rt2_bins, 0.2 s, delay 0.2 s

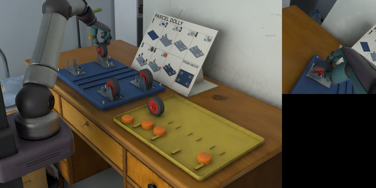R 585 464 118, 1 -1 -100, 100 -2 1, 20, tips 15 30 124, 24 65 125, 7 65 125, -10 43 56, -22 42 51. Base. Camera -258 -977 661, 54 71 -44, 80 -60 0

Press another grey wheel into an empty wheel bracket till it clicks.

0 128 128 122 128 128 128 240 128 128 128 128 128 128 128 128 128 128 128 128 128 128 128 128 128 128
